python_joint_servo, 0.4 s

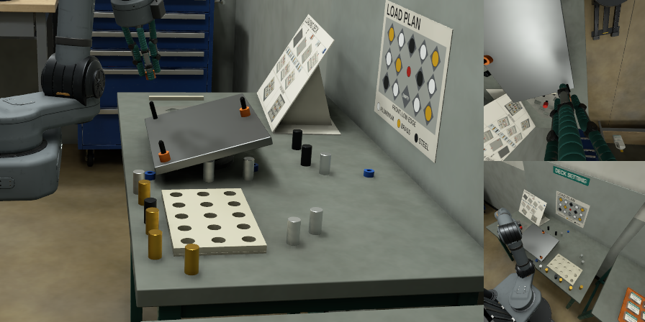R joints -36 -32 3 109 -27 61 115, 362 411 1023, 23 20 -95, -81 -50 -30, 28. Torso joints 698. Base. Camera 234 -1539 1483, 18 93 -33, 98 -17 5
arm.servo_j([-0.628, -0.555, 0.059, 1.901, -0.466, 1.067, 2.003])
arm.gripper.move(0.028)
torso.move(0.698)
base.move(0.000, 0.000, 0.000)

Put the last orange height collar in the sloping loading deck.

arm.servo_j([-0.708, -0.545, 0.175, 1.923, -0.493, 0.907, 2.186])
arm.gripper.move(0.015)
